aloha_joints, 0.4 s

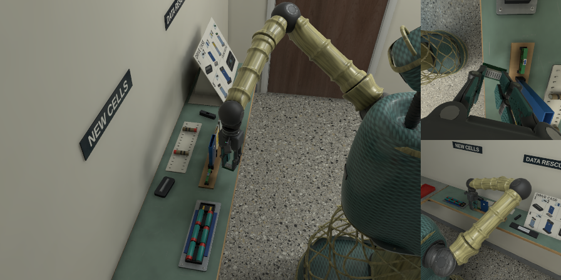R joints 127 26 61 114 -62 -69 2, 623 1 943, -1 -1 -100, 94 -33 -1, 29. Torso joints 512. Base. Camera 512 1038 1981, 13 -73 -67, -99 -16 -2
[2.212, 0.458, 1.060, 1.982, -1.084, -1.211, 0.043, 0.26, 0.512, 0.000, 0.000, 0.000]

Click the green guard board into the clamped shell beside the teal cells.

[2.134, 0.291, 1.131, 1.799, -1.073, -1.235, -0.109, 0.16, 0.511, 0.000, 0.000, 0.000]
